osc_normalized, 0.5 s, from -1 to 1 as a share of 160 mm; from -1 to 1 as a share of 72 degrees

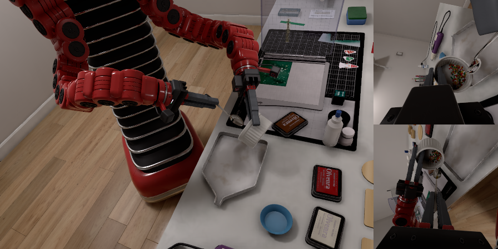R 545 190 128, 10 82 -56, -23 -53 -82, 7. L 666 252 128, 89 -34 -32, -38 -15 -91, 9. Camera 1073 23 646, -68 10 -72, 34 92 -19

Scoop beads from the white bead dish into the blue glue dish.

[0.278, 0.093, 0.006, 0.102, 0.216, -0.014, 0.99, 0.000, 0.000, 0.000, 0.000, 0.000, 0.000, 1.00]
